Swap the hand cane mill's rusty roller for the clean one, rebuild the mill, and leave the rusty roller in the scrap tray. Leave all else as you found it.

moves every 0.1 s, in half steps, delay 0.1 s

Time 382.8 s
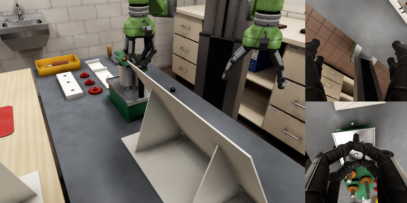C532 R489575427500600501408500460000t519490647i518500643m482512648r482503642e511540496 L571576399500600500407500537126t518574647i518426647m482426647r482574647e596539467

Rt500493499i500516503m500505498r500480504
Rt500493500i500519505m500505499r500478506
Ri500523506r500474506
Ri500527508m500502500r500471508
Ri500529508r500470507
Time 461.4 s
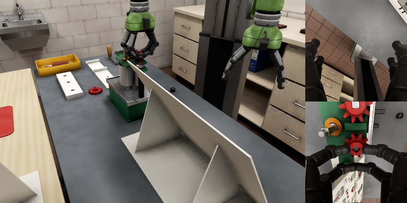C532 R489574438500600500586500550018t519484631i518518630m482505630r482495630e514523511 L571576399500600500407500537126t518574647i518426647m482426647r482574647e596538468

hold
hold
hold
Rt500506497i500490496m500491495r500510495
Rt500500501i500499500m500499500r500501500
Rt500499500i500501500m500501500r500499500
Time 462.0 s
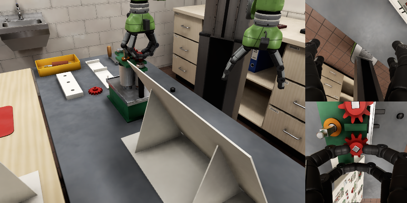C532 R489575438500600500586500550018t519484631i518518630m482505630r482494631e514524511 L571576399500600500407500537126t518574647i518426647m482426647r482574647e596538467

Rt500498500i500502500m500501500
Rt500498499i500502500m500501499r500498499
R501500503500500500500t500497499i500502500m500502499r500498499
Rt500492500i500508500m500512500r500488500
Ri500509500m500516500r500484500
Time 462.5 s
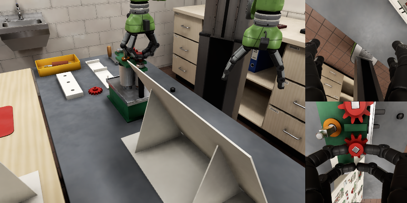C532 R489575439500600500586500550025t519480630i518521630m482508630r482491630e514524511 L571576399500600500407500537126t518574647i518426647m482426647r482574647e596538467

Rt500497500i500506500
Ri500501500
Ri500497500m500504500
Ri500496500
hold
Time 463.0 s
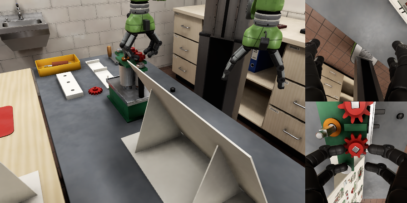C532 R489575439500600500586500550035t519475630i518526630m482523630r482476631e514524511 L571576399500600500407500537126t518574647i518426647m482426647r482574647e596538467

hold
hold
hold
R501484503t500498500i500503500m500503500r500497500
R498468503500502500500
R497452505500508500500
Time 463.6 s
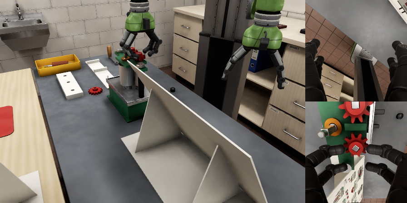C532 R489573438500600500586500550034t519475630i518525630m482525631r482475631e514524511 L571576399500600500407500537126t518574647i518426647m482426647r482574647e596538467

R491448508500516500500
R467460521500524500500e486474504
R441478535500532500500e477486512
R420490546500538500500e469496517
R407498553500542500500e465502517
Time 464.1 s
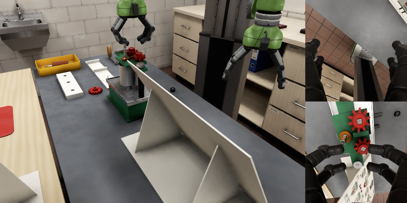C532 R481564443500600500595500531037t519474631i518527630m482527631r482473631e511518512 L572576398500600501407500537126t518574647i518426647m482426647r482574647e596537468

R402498554500542500500
R404500555502542501500
R406498555502542501500
R407500553500544500500
R408510551500546500500
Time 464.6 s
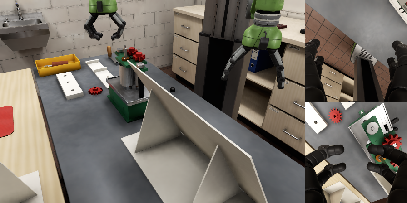C532 R455564457501600500600499493037t519474631i518527630m482527631r482473631e501519517 L571576399500600500407500537126t518574647i518426647m482426647r482574647e596537468

R414526550502548501500
R433554540501548503500
R455580527501548503500
R474598517499546502500
R483604513499544502500
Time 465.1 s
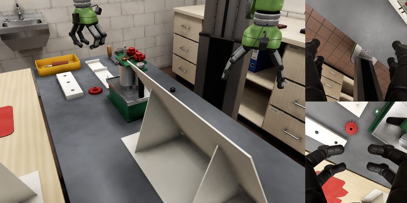C532 R436580467501600501585500447037t519474631i518527630m482527631r482473631e491529520 L571576399500600500407500537126t518574647i518426647m482426647r482574647e596537468

R487608511499542502500e499550506
R488606509499542502500e497542505 Le499500497
R488606509499542502500
R488602509498540503500
R491584508498534503500
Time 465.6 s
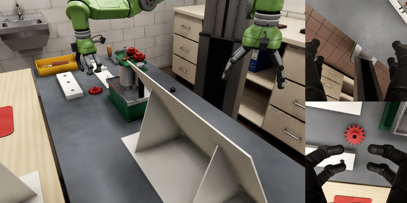C532 R432605469501600501562500421037t519474631i518527630m482527631r482473631e490538520 L571576399500600500407500537126t518574647i518426647m482426647r482574647e596537468

R494562506499524502500
R498532503499512502500
hold
hold
hold
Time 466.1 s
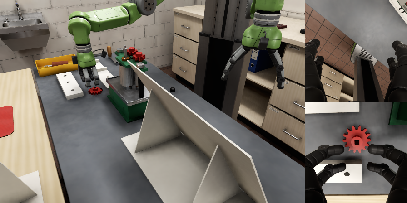C532 R431617470500600501549501413037t519474631i518527630m482527631r482473631e488542520 L571576399500600500407500537126t518574647i518426647m482426647r482574647e596537468

hold
hold
R501498498
hold
R503498499
hold
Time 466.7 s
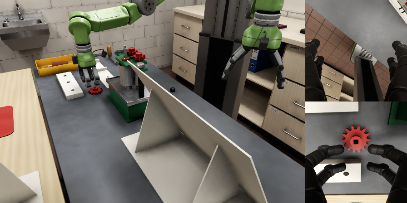C532 R431617470500600501549500413037t519474631i518527630m482527631r482473631e488542520 L571576399500600500407500537126t518574647i518426647m482426647r482574647e596537468

hold
hold
R501516503t500502500i500499500m500499500r500501500
R500534504497500501500t500505499i500494498m500494498r500506498
R501542505t500502500i500498500m500498500r500502500
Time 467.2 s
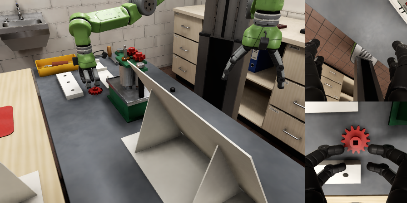C532 R431619470500600500549500413036t519474630i518527630m482527631r482473631e488542520 L571576399500600500407500537126t518574647i518426647m482426647r482574647e596537468

R501536503t500503499i500496498m500496498r500504498
R502520501t500506498i500491497m500491497r500509497
Rt500499500i500498500m500498500r500502500
R502498501i500502502m500502502r500498502
Ri500506503
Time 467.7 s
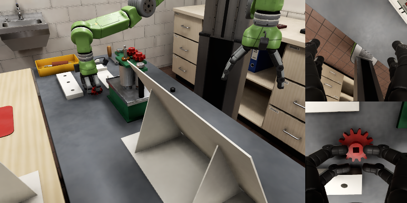C532 R431625470500600500549500413024t519479629i518519629m482519629r482481629e488544520 L571576399500600500407500537126t518574647i518426647m482426647r482574647e596537468

Rt500502501i500499501m500499501r500502501
Rt500506500i500496500m500495500r500505500
Rt500507500i500495500m500495500
Ri500495500m500495500r500505500
Rt499500500i500495500m500495500r500505500
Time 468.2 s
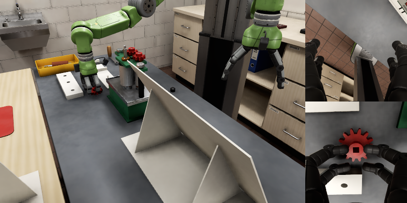C532 R431625470500600499549500413021t519482630i518519631m482518630r482483630e488544520 L571576399500600500407500537126t518574647i518426647m482426647r482574647e596537468

Rt499497500i500501500m500495500r500505500
Ri500501500m500495500r500505500
Rm500495500r500505500
Rm500495500r500505500
Rm500495500r500505500
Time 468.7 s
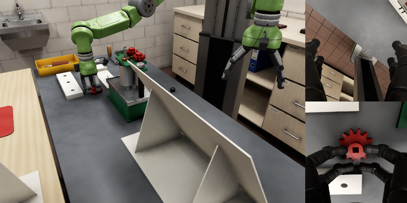C532 R431625470500600499549500413024t518479630i518519631m482511630r482489631e488544520 L571576399500600500407500537126t518574647i518426647m482426647r482574647e596537468

Rm500495500r500505500
Rm500495500r500505500
Rt500506499i500494498m500496498r500504498
Rt500512496i500485493m500488492r500512492
Rt500507501i500499500m500497500r500502500
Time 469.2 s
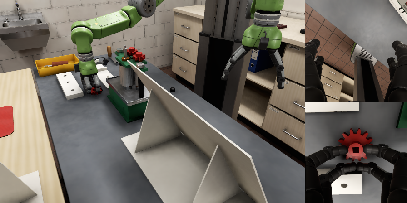C532 R431625470500600499549500413020t518482630i518518631m482506631r482494631e488544520 L571576399500600500407500537126t518574647i518426647m482426647r482574647e596537468

Rt501505498i500494497m500493496r500507496
Rt501510495i500485492m500486491r500515491
Rt500514490i500476485m500479483r500522483
Rm500479484
Rt500515491i500476486m500478485r500522484
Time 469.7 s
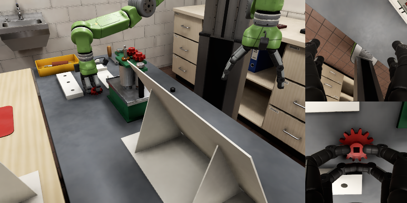C532 R431625470500600499549500413017t518484630i518518630m482505630r482495630e488544520 L571576399500600500407500537126t518574647i518426647m482426647r482574647e596537468

R501492503
R503480499
R508456486
R516436472
R521420459
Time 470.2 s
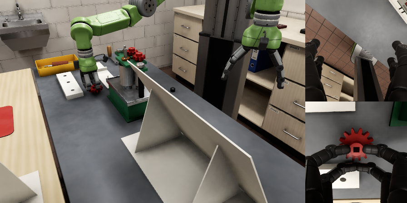C532 R432620468500600499549500413017t519484631i518518631m482505630r482495631e489544520 L571576399500600500407500537126t518574647i518426647m482426647r482574647e596537468

R527416449
R528416443
R528418443
R533418447501500498500e501454462
R537416452e506454466
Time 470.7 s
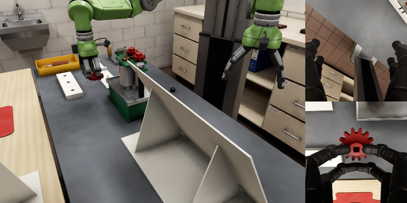C532 R439599454499600499549500413017t519484631i518518631m482505630r482495631e490536513 L571576399500600500407500537126t518574647i518426647m482426647r482574647e596537468

R543414458
R550418464
R556418470
R561418475
R560420477
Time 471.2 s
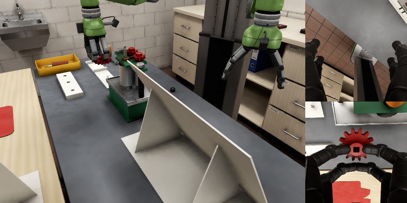C532 R451577443499600499549500413017t519484631i518518631m482505630r482495631e494527507 L571576399500600500407500537126t518574647i518426647m482426647r482574647e596537468

R557424477
R548438481
R536454489
R518474497t499515490i501476485m500478484
R506490501i501476485
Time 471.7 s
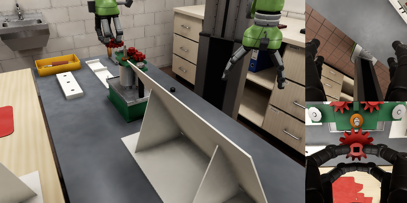C532 R464561438500600499549500413017t519484631i518518631m482505630r482495631e500519504 L571576398500600500407500537126t518574647i518426647m482426647r482574647e596537468

Ri501476485
Ri501476485
Ri501476485
Ri501476485
Ri501476485
R501498505i501476485
Ri501476485
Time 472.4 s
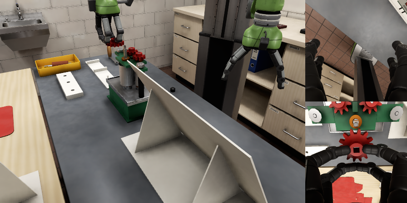C532 R464561438500600500549500413017t517484631i518518631m482505630r482495631e500519504 L571576399500600500407500537126t518574647i518426647m482426647r482574647e596537468

Ri501476485
hold
hold
R516498512500506500500
R531498522500510500500
R538502526500510500500
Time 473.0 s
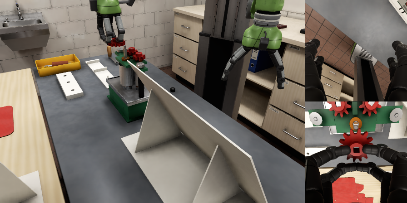C532 R466561439500600500547500412017t517484631i518518631m482505630r482495631e501519505 L571576398500600500407500537126t518574647i518426647m482426647r482574647e596537468

R533502523502510501500
R522502515
R508500507501502498500
hold
Re498490499 Le499502497
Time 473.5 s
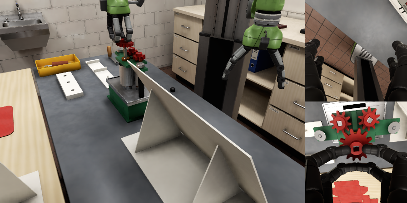C532 R471562443500600500542500409017t517484631i518517631m482505630r482495631e505522509 L571576399500600500407500537126t518574647i518426647m482426647r482574647e596537468

hold
hold
hold
R502502504
R501506503
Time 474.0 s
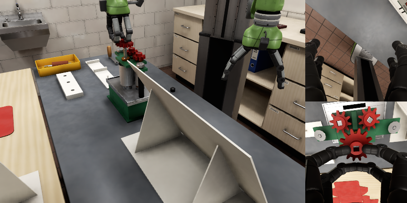C532 R471562443500600500542500409017t517484631i518517631m482505630r482495631e505521509 L571576399500600500407500537126t518574647i518426647m482426647r482574647e596537468

R501510503
R499508502
R500508504
R500508504
R501508503
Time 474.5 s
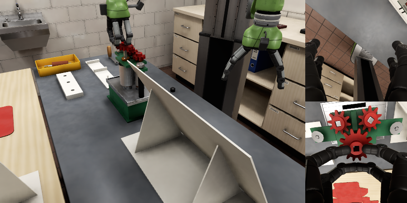C532 R471565443500600500542500409017t517484631i518517631m482505630r482495631e505523509 L571576398500600500407500537126t518574647i518426647m482426647r482574647e596537468

R501508503
R501508503500504500500
R500510504500508500500
R500508504500510500500
R500510507500512500500
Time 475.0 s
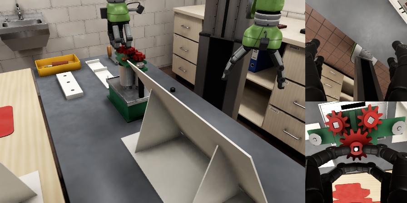C532 R471568443500600500539500408017t517484631i518517631m482505630r482495631e505525509 L571576399500600500407500537126t518574647i518426647m482426647r482574647e596537468

R501496503500500500500
R501494503500494500500
hold
R501498503
hold
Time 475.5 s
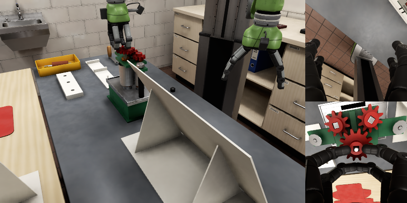C532 R471568443500600500538500408017t517484631i518517631m482505630r482495631e505525509 L571576398500600500407500537126t518574647i518426647m482426647r482574647e596537468

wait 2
R501500503500504500500
R500504504500510500500
R500508504500512500500
R500510504500514500500
R500510504500514500500
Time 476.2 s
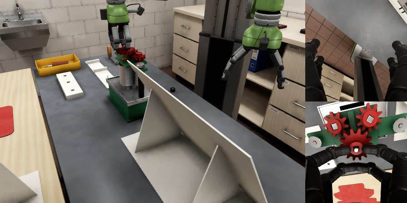C532 R471569443500600501533501406017t517484631i518517631m482505630r482495631e505526509 L571576399500600500407500537126t518574647i518426647m482426647r482574647e596537468

R501510505500514500500
R501510505500510500500
R501496503500498500500
R499490502500498500500
hold
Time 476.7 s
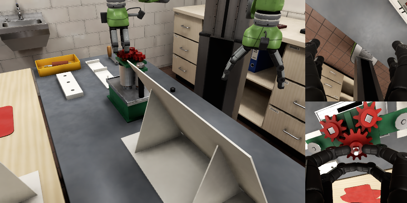C532 R471571444500600501525501403017t517484631i518517631m482505630r482495631e505528510 L571576399500600500407500537126t518574647i518426647m482426647r482574647e596537468

hold
hold
hold
hold
R501498503498498499500
R501498503498494499500
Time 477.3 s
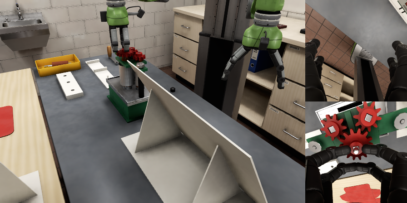C532 R471571443500600501525501403017t517484631i518517631m482505630r482495631e505528510 L571576399500600500407500537126t518574647i518426647m482426647r482574647e596537468

R501502505500498500500t501516489i500477486
R501506505500506500500
R500508504
R501508503
R501510503
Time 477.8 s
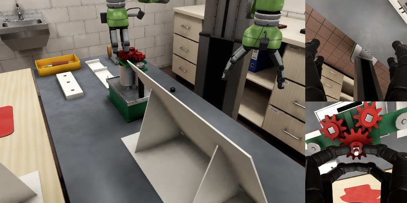C532 R471572444500600500524500403017t518485631i518517631m482505630r482495631e505529510 L571576399500600500407500537126t518574647i518426647m482426647r482574647e596537468

R501510503
R501508503
R502508504
R501498503
hold
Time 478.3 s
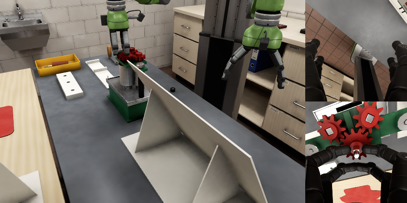C532 R471574444501600500524500403017t518485631i518517631m482505630r482495631e505530510 L571576399500600500407500537126t518574647i518426647m482426647r482574647e596537468

hold
hold
hold
hold
hold
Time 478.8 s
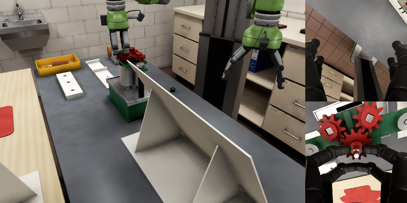C532 R471574444501600500524500403017t518485631i518517631m482505630r482495631e505530510 L571576399500600500407500537126t518574647i518426647m482426647r482574647e596537468

R501500503
R501504503
R502508504
R502510504
hold
R499498502500500500500
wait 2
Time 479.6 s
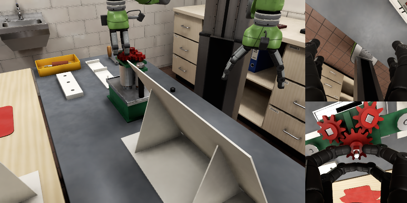C532 R471574443501600500524500403017t518485631i518517631m482505630r482495631e505530510 L571576399500600500407500537126t518574647i518426647m482426647r482574647e596537468

hold
hold
hold
R501502503502494501500
R502504501502486501500
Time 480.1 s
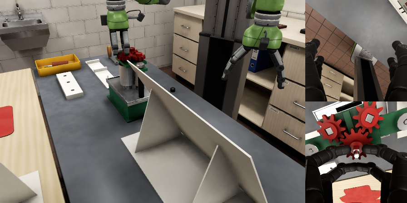C532 R471574443501600500524500403017t518485631i518517631m482505630r482495631e505530510 L571576399500600500407500537126t518574647i518426647m482426647r482574647e596537468

R502504501500486500500
R501504503500490500500
R500504504500498500500
R500504504500504500500
R500504504500512500500
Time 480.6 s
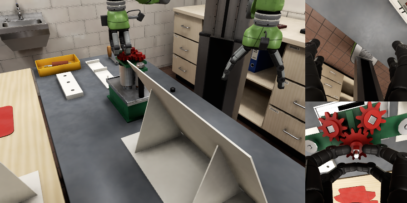C532 R471574443500600500532500405017t518485631i518517631m482505630r482495631e505530510 L571576399500600500407500537126t518574647i518426647m482426647r482574647e596537468

R500504507500516500500
R500504507502518501500
R500504507502518501500
R501504505500516500500
R500504504500510500500
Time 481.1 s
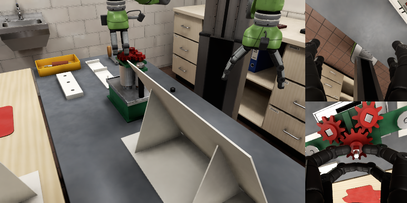C532 R471574444500600500519500402017t518485631i518517631m482505630r482495631e505530510 L571576399500600500407500537126t518574647i518426647m482426647r482574647e596537468

hold
R501504503499496502500
R501504503499488502500
R502504501502486501500
R502504501502490501500
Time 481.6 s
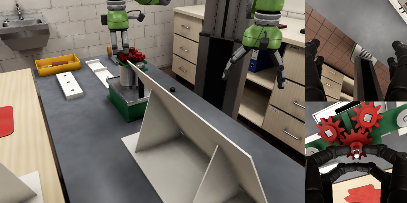C532 R471574444500600499519499402017t518485631i518517631m482505630r482495631e505531510 L571576399500600500407500537126t518574647i518426647m482426647r482574647e596537468

hold
hold
R501504503500482500500
R501504498500466500500
R501504498500468500500
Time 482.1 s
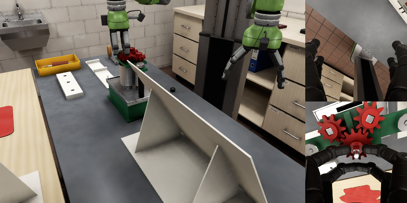C532 R471574443500600500528500404017t518485631i518517631m482505630r482495631e505530510 L571576399500600500407500537126t518574647i518426647m482426647r482574647e596537468

R502504501500480500500
R501504503500496500500
R499504506500510500500
R499504509500526500500
R499504509502536501500
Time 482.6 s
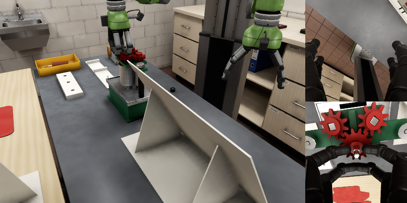C532 R471574443500600500539500408017t518485631i518518631m482505630r482495631e505530510 L571576399500600500407500537126t518574647i518426647m482426647r482574647e596537468

R499504509502542501500
R499504509500542500500
R499504509500532500500
R500504507500522500500
R501504503500506500500
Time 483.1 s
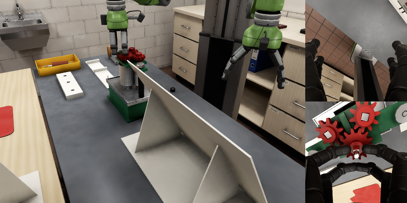C532 R471574444500600500508500400017t518485631i518517631m482505630r482495631e505532510 L571576399500600500407500537126t518574647i518426647m482426647r482574647e596537468

R502504501502490501500
R501504498502474501500
R501504498500466500500
R502504501500476500500
hold
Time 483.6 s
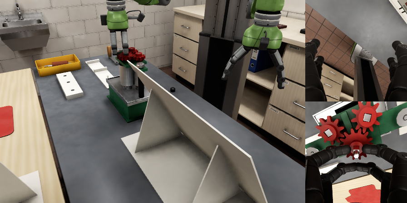C532 R471574444501600500520500402017t518485631i518517631m482505630r482495631e505531510 L571576399500600500407500537126t518574647i518426647m482426647r482574647e596537468

hold
hold
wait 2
R501508503
R501510503
R500512504
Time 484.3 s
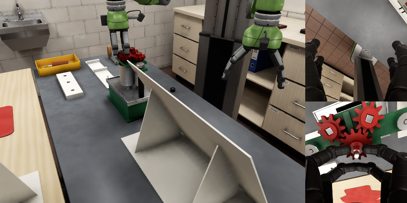C532 R471574443500600500523500403017t518485631i518518631m482505630r482495631e505531510 L571576399500600500407500537126t518574647i518426647m482426647r482574647e596537468

hold
hold
R501508503502492501500
R501504503502484501500
R502504501499486502500
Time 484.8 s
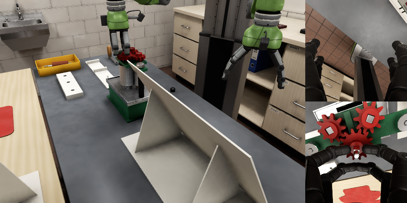C532 R471574443501600500527500404017t518485631i518518631m482505630r482495631e505531510 L571576399500600500407500537126t518574647i518426647m482426647r482574647e596537468

R501504503499490502500
R501504505500498500500
R501504505500504500500
R500504504500510500500
R500504507502516501500
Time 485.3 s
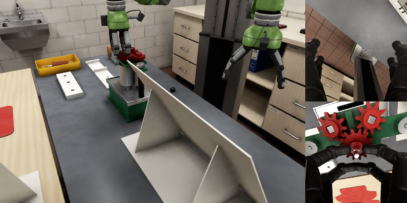C532 R471574443500600500530500405017t518485631i518518631m482505630r482495631e505531510 L571576399500600500407500537126t518574647i518426647m482426647r482574647e596537468

R500504507502518501500
R500504507500518500500
R500504504500516500500
R500504504500510500500
R500504504500502500500
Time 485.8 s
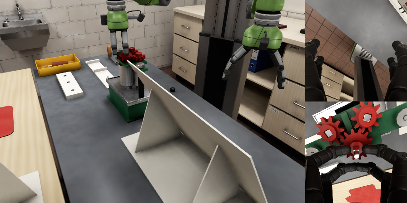C532 R471574444500600500516500401017t518485631i518517631m482505630r482495631e505531510 L571576399500600500407500537126t518574647i518426647m482426647r482574647e596537468

R501504503500496500500
R502504501500488500500e500496500
R502504501500484500500i501477486
hold
hold
